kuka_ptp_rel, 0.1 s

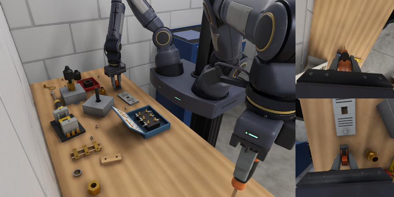R joints 41 29 23 131 -67 32 127, 316 -296 881, 0 0 -100, 100 6 0, 24. L joints 3 42 -66 48 27 92 51, 488 538 1144, 0 0 -100, -98 -21 0, 33. Torso joints 576. Base. Camera 762 628 1425, -49 -69 -53, -81 58 0

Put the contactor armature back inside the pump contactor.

R: PTP_REL {A1 1.49, A2 -3.82, A3 3.51, A4 -0.56, A5 6.57, A6 2.96, A7 -5.17}
R: GRIP(14.6)
L: PTP_REL {A1 -0.02, A2 0.06, A3 0.01, A4 0.12, A5 0.01, A6 -0.14, A7 -0.01}
L: GRIP(0.2)
SET_torso({t1 0.9})
